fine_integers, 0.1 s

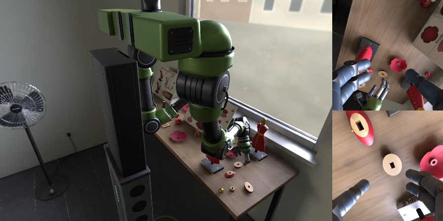R 558 -51 883, 16 8 -98, 27 96 12, 57, tips 0 -38 146, 12 36 146, -12 36 146. L 477 180 1076, 7 -16 -99, 91 42 0, 55, tips 0 37 145, 12 -35 147, -12 -35 147. Base. Camera -261 -643 1737, 41 77 -49, 88 -48 -2
55842,-5139,88275,4205,29590,1585,5685,0,-3768,14568,1151,3626,14641,-1152,3628,14647,47708,18011,107565,16090,25244,-1409,5502,0,3679,14537,1152,-3537,14668,-1152,-3529,14693,0,0,0

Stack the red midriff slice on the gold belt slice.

56387,-3284,86378,244,30461,394,5726,0,-3794,14571,1151,3658,14645,-1151,3616,14652,47709,18011,107561,16092,25243,-1410,5538,0,3660,14574,1152,-3489,14672,-1151,-3483,14697,9,-7,1
